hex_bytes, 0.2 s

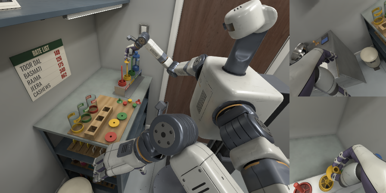R -107 467 1087, -28 95 -16, -51 0 86, 11, tips 14 31 125, 24 58 126, 6 58 125, -10 43 56, -22 42 51. L -34 404 192, 0 100 0, 100 0 -8, 96, tips 15 12 123, 21 -106 124, 4 -106 125, -13 -107 122, -28 -104 102. Base. Camera 1589, 4 61 79, 100 -7 0

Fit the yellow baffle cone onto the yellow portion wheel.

7D080188E800800800FFF800800800800800800800800800800800800800800800800800800800800800000800800800800800800800800800800800800800800800800800800
